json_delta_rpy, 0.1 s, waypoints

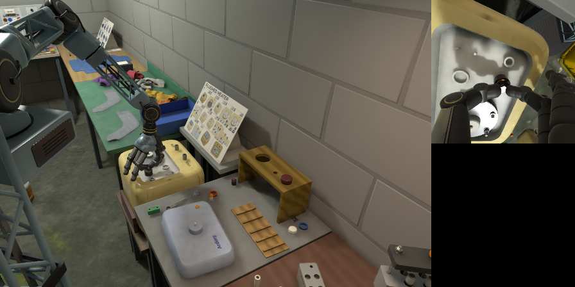R 617 -83 33, -14 9 -99, -83 53 17, 7, tips 0 -15 158, 30 95 177, 0 15 160, -30 94 176. Camera -455 -644 878, 83 19 -52, 23 -97 0

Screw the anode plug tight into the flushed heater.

{"arm": {"position": {"x": -3.1, "y": -0.8, "z": -1.6}, "rotation": {"roll": 0.3, "pitch": 0.4, "yaw": 20.0}, "grip": 0.05, "thumb": {"thumb_x": 0.0, "thumb_y": -0.5, "thumb_z": 0.1}, "index": {"index_x": 0.0, "index_y": -0.1, "index_z": 0.1}, "middle": {"middle_x": 0.0, "middle_y": 0.7, "middle_z": -0.1}, "ring": {"ring_x": 0.0, "ring_y": 0.4, "ring_z": -0.3}}}
